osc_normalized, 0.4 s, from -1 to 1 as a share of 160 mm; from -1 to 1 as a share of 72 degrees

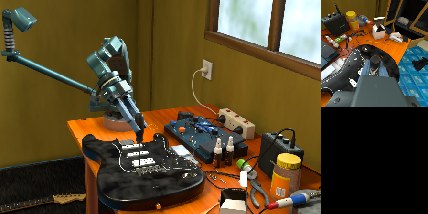R 458 -97 907, 59 38 -71, 53 -85 -1, 23. Camera 1474 -485 1359, -86 38 -34, 40 92 3

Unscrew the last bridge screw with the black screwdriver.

[0.000, -0.005, 0.028, -0.002, 0.000, -0.333, 1.00]
